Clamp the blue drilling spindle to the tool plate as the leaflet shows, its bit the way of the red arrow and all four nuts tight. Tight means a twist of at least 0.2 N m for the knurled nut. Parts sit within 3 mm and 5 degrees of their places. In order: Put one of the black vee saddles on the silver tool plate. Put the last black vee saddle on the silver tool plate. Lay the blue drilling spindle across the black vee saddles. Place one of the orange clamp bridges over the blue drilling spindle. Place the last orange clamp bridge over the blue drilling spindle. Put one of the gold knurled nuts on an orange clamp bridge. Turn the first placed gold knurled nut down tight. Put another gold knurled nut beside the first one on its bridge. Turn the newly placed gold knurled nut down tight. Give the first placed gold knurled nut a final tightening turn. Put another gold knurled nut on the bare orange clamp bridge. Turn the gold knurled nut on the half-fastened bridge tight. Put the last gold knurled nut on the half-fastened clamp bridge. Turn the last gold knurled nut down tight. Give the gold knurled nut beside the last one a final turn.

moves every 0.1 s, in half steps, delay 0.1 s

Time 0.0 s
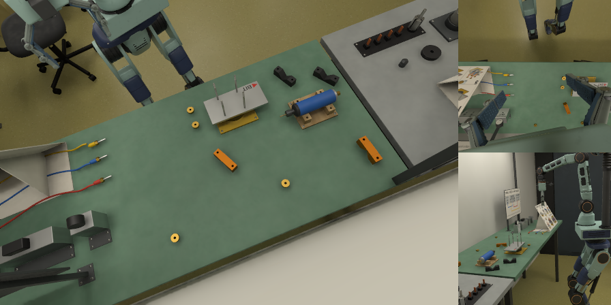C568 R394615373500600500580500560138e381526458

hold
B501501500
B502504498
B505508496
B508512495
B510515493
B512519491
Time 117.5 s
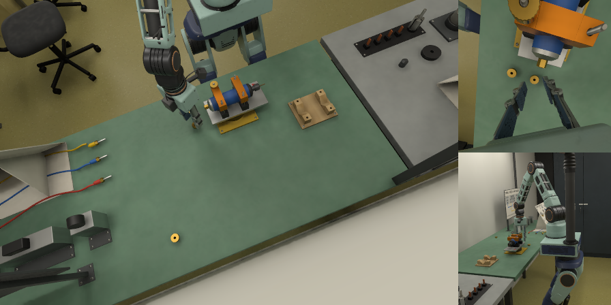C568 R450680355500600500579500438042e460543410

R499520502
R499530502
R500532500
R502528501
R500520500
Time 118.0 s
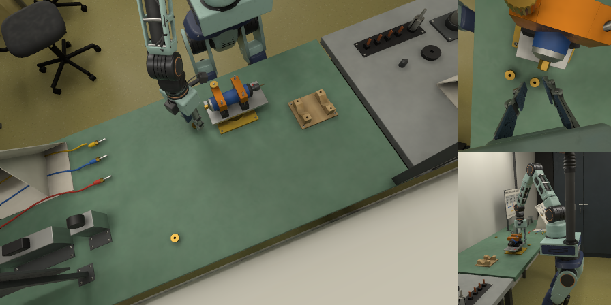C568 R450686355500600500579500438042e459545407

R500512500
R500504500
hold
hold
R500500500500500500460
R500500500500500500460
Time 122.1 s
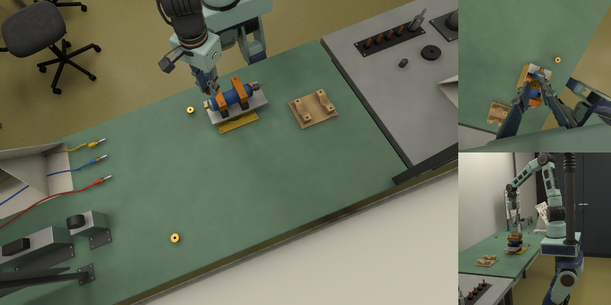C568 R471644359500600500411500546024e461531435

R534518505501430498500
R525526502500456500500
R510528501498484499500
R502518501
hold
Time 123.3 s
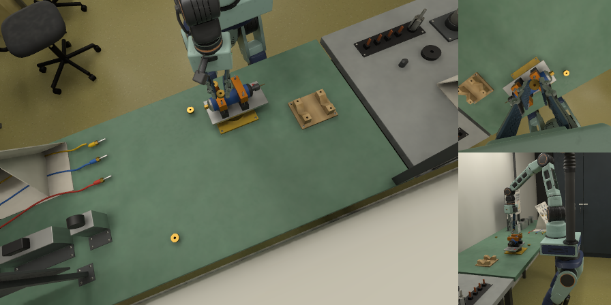C568 R477651359500600500400500497024e458533431

R498510495
R498510495
R499510496
R501510498
R500510500
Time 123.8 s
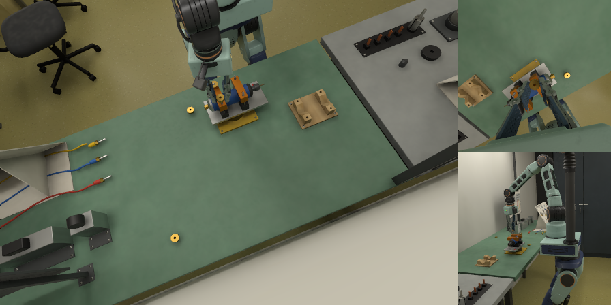C568 R477653358500600500400500497024e456534428

R500510500
R500512500
R500512500
R500510500
R500510500
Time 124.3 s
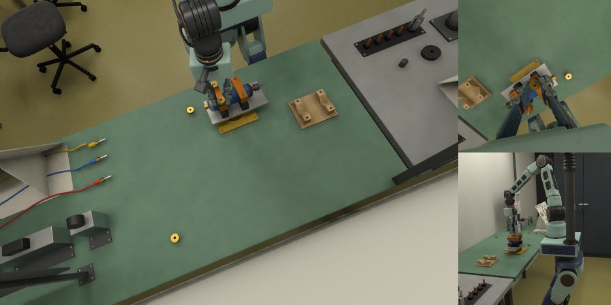C568 R477656358500600500400500497024e455535426

hold
hold
R500504500500546500500
R500504500500592500500
R500504500500612500500
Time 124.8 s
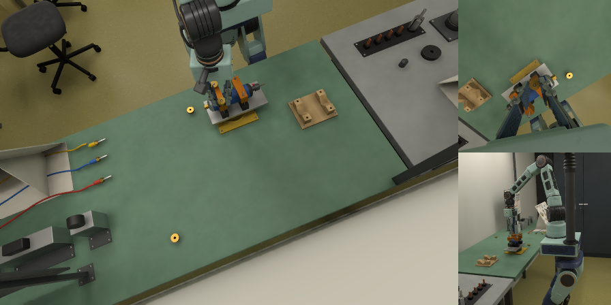C568 R477657358500600500400500509024e456535425

R498504499500612500500
R498502499500614500500
R498502499500614500500
R498502499500614500500
R498502499500612500500
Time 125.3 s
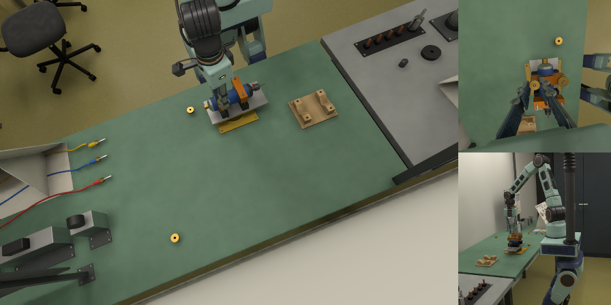C568 R477657358500600500458500591024e463534426

R498502499500612500500
R498502499500614500500
R498502499500614500500
R498502499500612500500
R500502500500612500500
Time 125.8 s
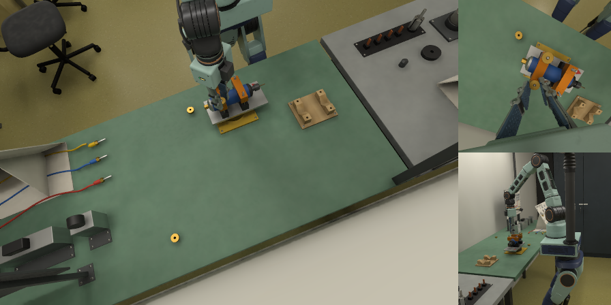C568 R477657358500600500558500582024e469533426

R500502500500612500500
R500502500500614500500
R500502500500612500500
R500502500500610500500e507502498
R500502500500610500500
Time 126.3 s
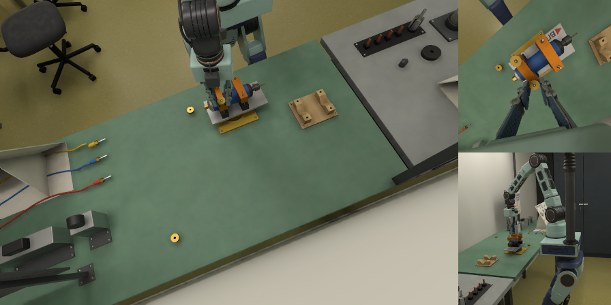C568 R477657358500600499600500491024e473532426

R500502500500614500500
R500502500500612500500
R500502500500612500500
R500500500500612500500
R500500500500612500500
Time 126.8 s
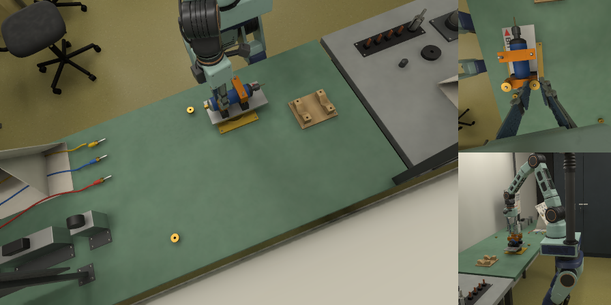C568 R477658358500600500542500409024e476533426

R500500500500614500500
R500500500500612500500
R500500500500610500500
R500500500500612500500
R500500500500612500500
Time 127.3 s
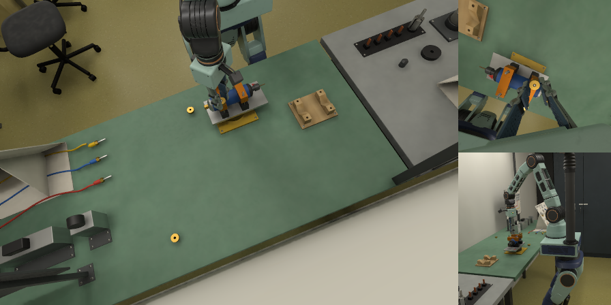C568 R477658358500600500443500418024e481533426

R500500500500612500500
R500500500500602500500
R500500500500566500500
R500500500500524500500
hold
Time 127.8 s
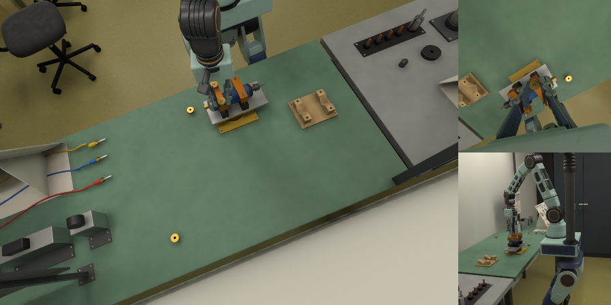C568 R477658358500600500400500494024e484533426

hold
R500500500500454500510
R500500500500408500500e479498499
R500500500500390500500
R498500499500388500500
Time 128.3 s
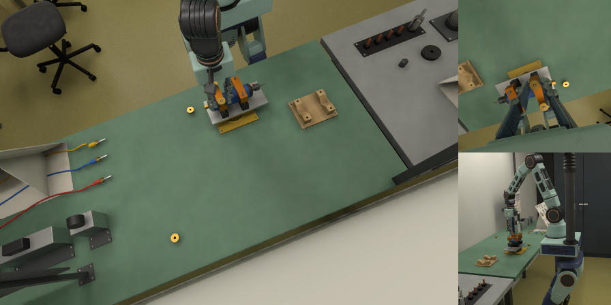C568 R477658358500600500407500463033e483533426

R500500500500388500500
R500500500500388500500
R500500500501388498500
R500500500501388498500
R501500498500388500500
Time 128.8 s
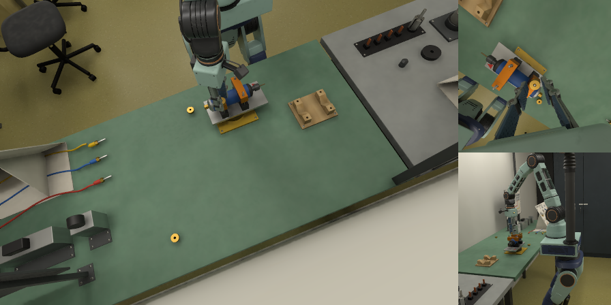C568 R477658358500600500485500401034e479533426

R500500500500388500500
R500500500500388500500
R500500500500390500500
R500500500500388500500
R500500500501390498500
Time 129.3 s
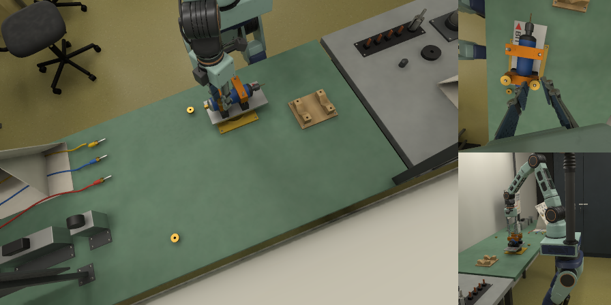C568 R477658358500600500578500438034e475532426

R500500500500388500500
R500500500500388500500
R500500500500388500500e479502499
R498500499500388500500
R498500499500388500500
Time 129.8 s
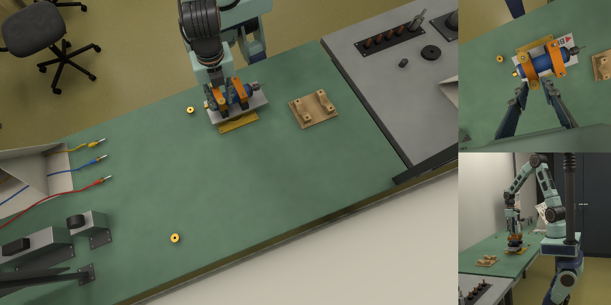C568 R477658358500600500593500536034e471533426

R502500501500388500500
R502500501500388500500
R500500500500388500500
R500500500500388500500
R500500500500390500500
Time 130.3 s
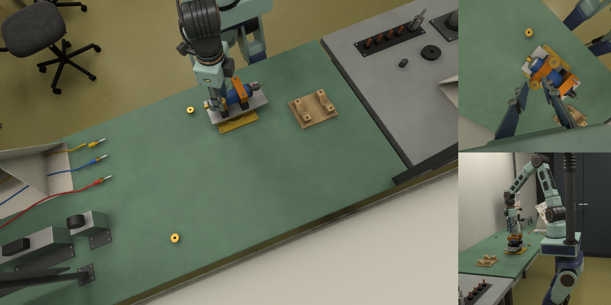C568 R477658358500600500514500599034e467533426

R500500500500388500500
R500500500500388500500e473506497
R500500500500388500500
R500500500500388500500
R500500500500386500500
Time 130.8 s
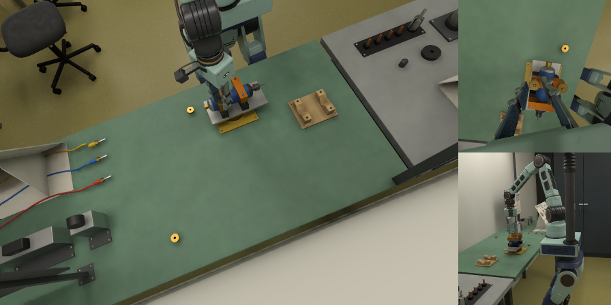C568 R477658358500600500422500563034e461534426

R500500500500394500500
R500500500500436500500
R500500500500478500500
hold
R500500500500500500500
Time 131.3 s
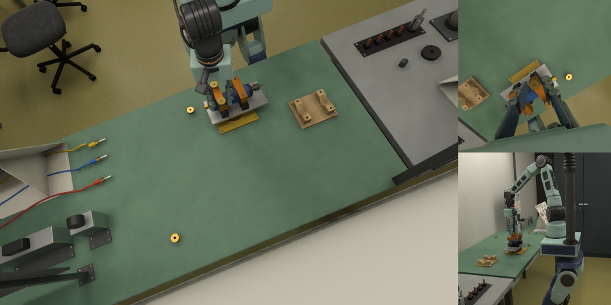C568 R477657358500600500400500496034e456535425

hold
R500500500500500500465
hold
hold
hold
hold
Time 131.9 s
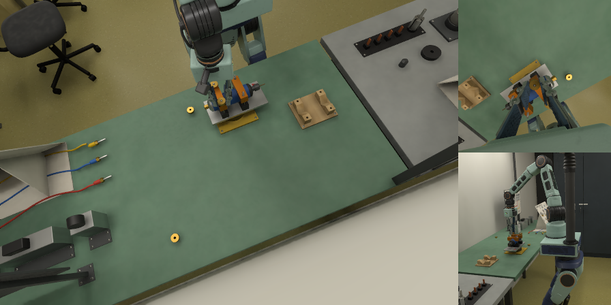C568 R477658358500600500400500496025e456535425

hold
R500500500500508500500
R500500500500546500500
R500500500500588500500
R500500500500608500500
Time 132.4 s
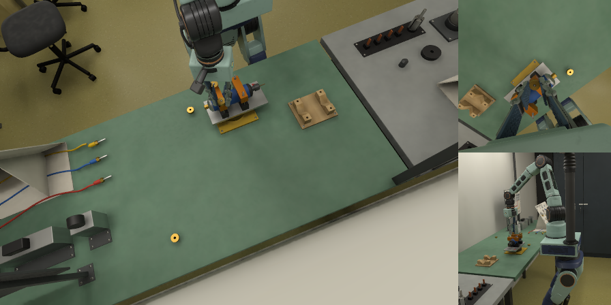C568 R477658358500600500402500519024e457535425

R500500500500612500500
R500500500500612500500
R500500500500614500500
R500500500500612500500
R500500500500610500500
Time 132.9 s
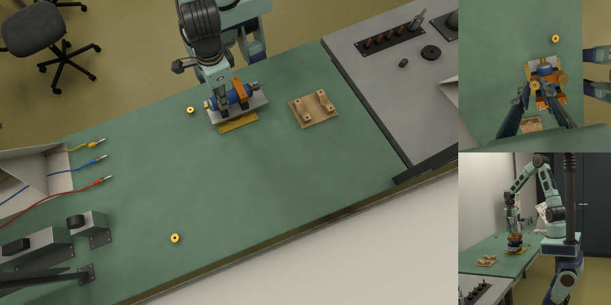C568 R477658358500600500468500595024e464534426

R500500500500612500500
R500500500500614500500
R500500500500612500500
R500500500500612500500
R500500500500610500500
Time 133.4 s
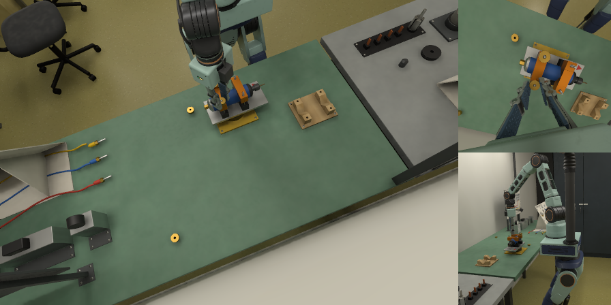C568 R477658358500600500565500576024e469533426

R500500500500614500500
R500500500500612500500
R500500500500614500500e507500498
R500500500500612500500
R500500500500610500500
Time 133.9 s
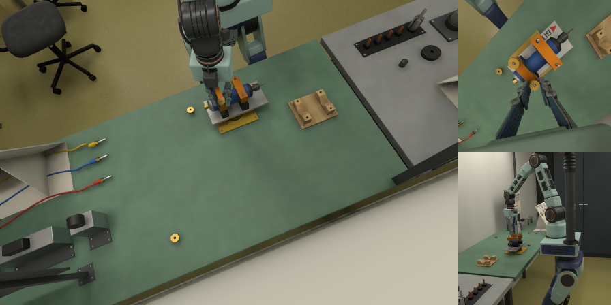C568 R477658358500600500598500481024e473533426

R500500500500612500500
R500500500500614500500
R500500500500614500500
R498500499500612500500
R498500499500612500500
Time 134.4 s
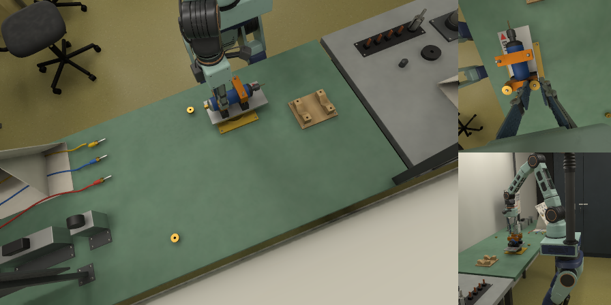C568 R477658358500600500532500405024e477532426

R498500499500612500500
R500500500500614500500
R500500500500612500500
R500500500500612500500
R500500500500610500500
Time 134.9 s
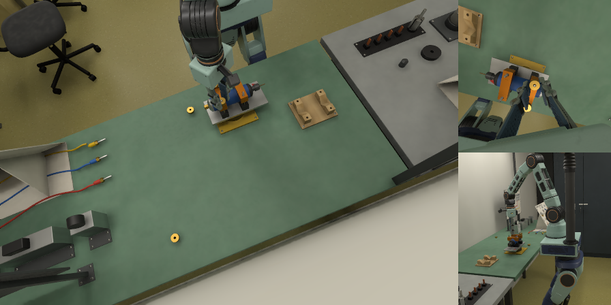C568 R477658358500600500434500425024e481533426

R500500500500612500500
R500500500500604500500e509502499
R500500500500566500500
hold
hold
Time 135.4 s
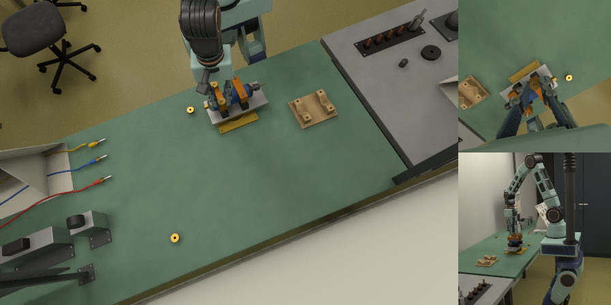C568 R477658358500600500400500496024e484533426

hold
R500500500500454500510
R500500500500406500509
R500500500500388500500
R500500500500388500500
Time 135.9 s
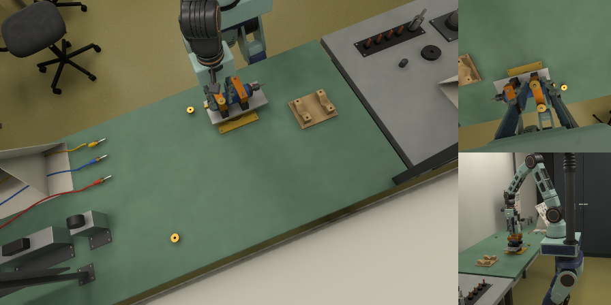C568 R477658358500600500411500454033e483533426

R500500500500388500500
R500500500500388500500
R500500500500388500500
R500500500500388500500
R500500500500390500500
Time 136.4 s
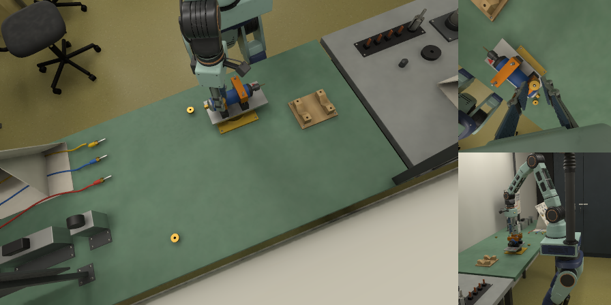C568 R477658358500600499496499400033e479533426

R500500500500388500500
R500500500502386501500
R499500502502388501500
R500500500500388500500
R498500499501388498500e478502501
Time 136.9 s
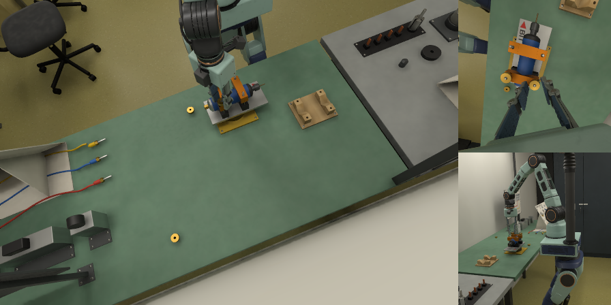C568 R477658358500600500584500446033e476533426

R500500500501388498500
R498500499500388500500
R500500500500390500500
R500500500500388500500
R500500500500388500500
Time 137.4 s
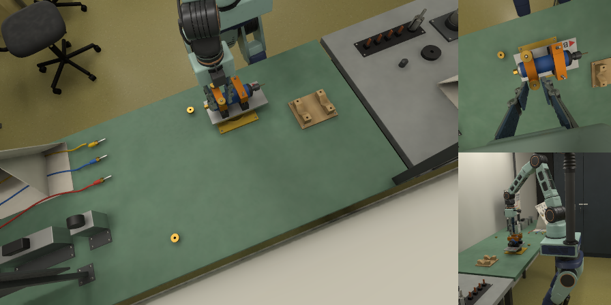C568 R477658358500600500589500545033e471533426

R500500500500388500500
R500500500500390500500
R500500500500388500500e477502498
R499500502500388500500
R500500500500390500500
